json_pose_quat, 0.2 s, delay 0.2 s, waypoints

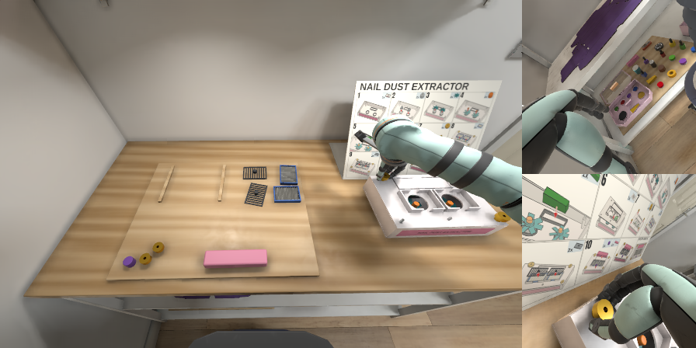R 546 -359 880, 0 2 -100, 38 -93 -2, 22, tips 13 22 104, 21 57 106, 6 56 105. L 70 331 469, 0 0 -100, -100 0 0, 81, tips 13 10 103, 18 -89 104, 3 -89 105. Base. Head 0 38. Camera 174 0 1310, 66 0 -75, 0 -100 0
{"right": {"position": [0.546, -0.359, 0.880], "rotation": [0.010, -0.981, -0.193, -0.001], "gripper": 0.022, "thumb": [0.013, 0.022, 0.104], "index": [0.021, 0.057, 0.106], "middle": [0.006, 0.056, 0.105]}, "left": {"position": [0.070, 0.331, 0.469], "rotation": [0.000, 0.707, -0.707, -0.002], "gripper": 0.081, "thumb": [0.013, 0.010, 0.103], "index": [0.018, -0.089, 0.104], "middle": [0.003, -0.089, 0.105]}, "base": [0.000, 0.000, 0.000], "head": [0.000, 0.662]}

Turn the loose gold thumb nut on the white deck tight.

{"right": {"position": [0.545, -0.360, 0.880], "rotation": [0.009, -0.827, -0.563, -0.001], "gripper": 0.034, "thumb": [0.013, 0.017, 0.104], "index": [0.020, 0.063, 0.106], "middle": [0.005, 0.063, 0.105]}, "left": {"position": [0.070, 0.332, 0.469], "rotation": [0.001, 0.707, -0.707, 0.000]}, "base": [0.000, -0.001, -0.001], "head": [-0.012, 0.660]}
